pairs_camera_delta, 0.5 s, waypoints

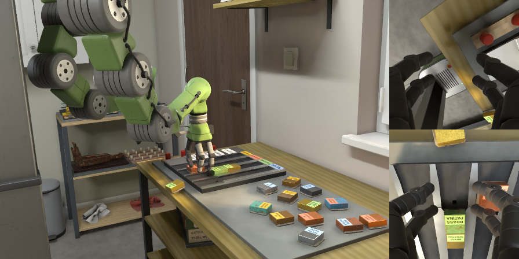R 18 122 1362, 4 97 23, -42 -19 88, 51, tips 19 -34 147, 18 33 147, -18 33 147, -18 -33 146. L -177 39 1563, 4 97 23, 99 -1 -14, 58, tips 18 38 147, 18 -37 147, -18 -37 147, -18 36 147. Base. Camera 498, -4 -97 -23

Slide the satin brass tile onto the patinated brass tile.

R: position x=-81 y=+13 z=-36 rotation rx=-0.4 ry=-4.7 rz=-0.8 grip=+7 thumb thumb_x=+0 thumb_y=-3 thumb_z=+0 index index_x=+0 index_y=+4 index_z=+0 middle middle_x=+0 middle_y=+4 middle_z=+0 ring ring_x=+0 ring_y=-5 ring_z=+0 | L: position x=+0 y=+0 z=+0 rotation rx=+0.1 ry=+0.0 rz=+0.0 grip=+1 thumb thumb_x=+0 thumb_y=+0 thumb_z=+0 index index_x=+0 index_y=+0 index_z=+0 middle middle_x=+0 middle_y=+0 middle_z=+0 ring ring_x=+0 ring_y=+0 ring_z=+0 | base forward=+0 left=+0 turn_left=+0.0
